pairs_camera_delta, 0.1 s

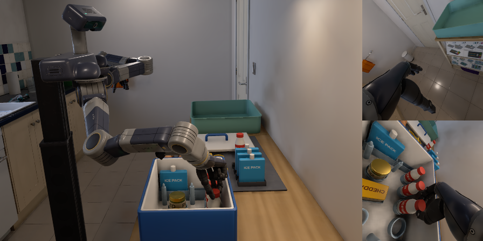R 100 215 969, 28 95 14, 43 -26 87, 25, tips 14 26 124, 23 67 126, 6 65 125, -10 43 56, -22 42 51. L -388 -199 2058, 4 96 26, -58 24 -78, 96, tips 15 12 123, 21 -106 124, 4 -106 125, -13 -107 122, -28 -104 102. Base. Camera 612, -4 -96 -27

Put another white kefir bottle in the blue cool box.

R: position x=+0 y=+4 z=+2 rotation rx=-0.1 ry=+0.0 rz=+0.0 grip=-14 thumb thumb_x=+3 thumb_y=+27 thumb_z=-9 index index_x=-2 index_y=-15 index_z=-4 middle middle_x=+0 middle_y=-13 middle_z=-6 ring ring_x=+0 ring_y=-1 ring_z=+0 little little_x=+0 little_y=+0 little_z=+1 | L: position x=+0 y=+0 z=+0 | base forward=+0 left=+0 turn_left=+0.0
